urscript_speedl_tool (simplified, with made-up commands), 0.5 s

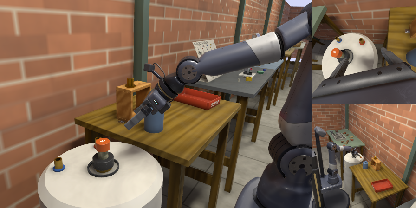R -53 288 671, -68 72 11, 16 0 99, 102. Base. Camera 402, 2 34 94, 100 -5 0

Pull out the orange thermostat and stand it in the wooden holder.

speedl(in_tool([0.039, -0.188, 0.045, 0.25, 0.04, -0.26]), a=5)
rq_move(19)
set_base([0.000, 0.000, 0.000])
